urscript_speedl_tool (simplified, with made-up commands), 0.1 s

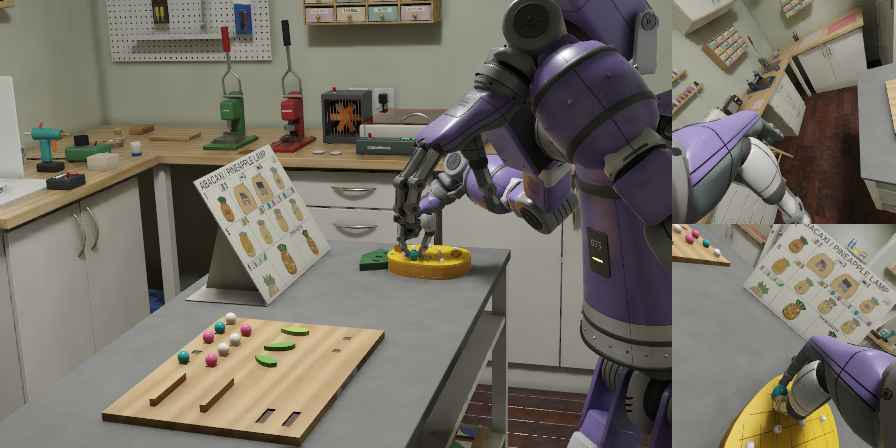R 149 653 2161, -4 100 2, -98 -4 17, 6, tips 14 32 124, 16 61 125, 7 45 63, -10 43 56. L 118 289 1123, 0 100 0, 93 0 37, 96, tips 15 12 123, 21 -106 124, 4 -106 125, -13 -107 122. Base. Camera 1569, -1 26 97, 100 4 0

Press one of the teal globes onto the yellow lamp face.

right: speedl(in_tool([-0.001, -0.001, -0.034, 0.00, 0.00, 0.00]), a=5)
right: rq_move(241)
right: set_thumb([0.000, -0.031, 0.000])
right: set_index([-0.006, 0.033, 0.001])
right: set_middle([0.000, 0.000, 0.000])
right: set_ring([0.000, 0.000, 0.000])
left: speedl(in_tool([0.000, 0.000, 0.000, 0.00, 0.00, 0.00]), a=5)
left: rq_move(0)
left: set_thumb([0.000, 0.000, 0.000])
left: set_index([0.000, 0.000, 0.000])
left: set_middle([0.000, 0.000, 0.000])
left: set_ring([0.000, 0.000, 0.000])
set_base([0.000, 0.000, 0.00])
